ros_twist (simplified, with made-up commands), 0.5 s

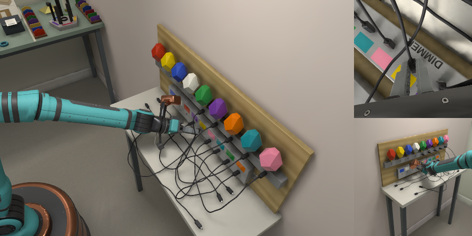R 889 92 900, 93 -9 -36, -24 59 -77, 11. Camera 682 -624 1761, 13 68 -72, 98 -18 0

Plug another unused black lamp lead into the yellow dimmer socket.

twist: {linear: {x: 0.019, y: 0.003, z: -0.001}, angular: {x: 0.01, y: -0.01, z: 0.01}}
gripper: {position: 0.000}
